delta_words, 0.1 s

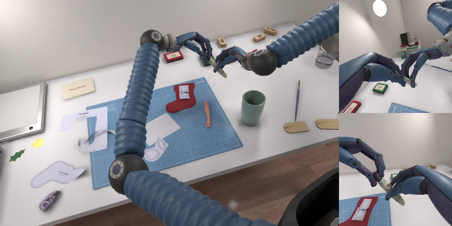R 130 707 873, -69 68 25, 25 -11 96, 22, tips 15 25 145, 23 61 143, 5 61 143, -11 59 138. L 85 662 881, 65 76 -11, -56 38 -74, 15, tips 15 -27 145, 23 -56 142, 6 -58 143, -10 -51 138. Camera 850, -7 74 67, 100 9 0

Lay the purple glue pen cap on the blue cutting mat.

R up 1 tipaway 0 close 15t501531496i497481493m500490496r500498499 L up 1 near 1 tipnear 15 ccw 17 tipleft 3 close 15t500488499i498509497m500507497r500500500
